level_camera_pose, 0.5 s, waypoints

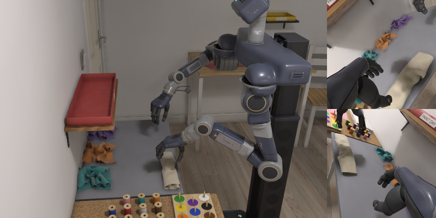R -13 820 1523, -11 98 -14, -63 -17 -76, 40, tips 14 19 124, 24 74 125, 6 74 125, -10 40 66, -22 39 60. L 32 835 1223, -14 99 5, 94 14 -30, 62, tips 15 -9 124, 21 -86 125, 4 -86 126, -13 -87 121, -27 -88 109. Base. Camera 942, 0 44 90, 100 0 0
R497705631489598486437483424040t500500500i500500500m500500500r500500500l500500500 L508709556486599505594514470062t500500500i500500500m500500500r500500500l500500500 B500500500

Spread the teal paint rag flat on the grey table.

Rl500500499 L508704550485598509586518451060i500502500m500501500r500501500l500501500
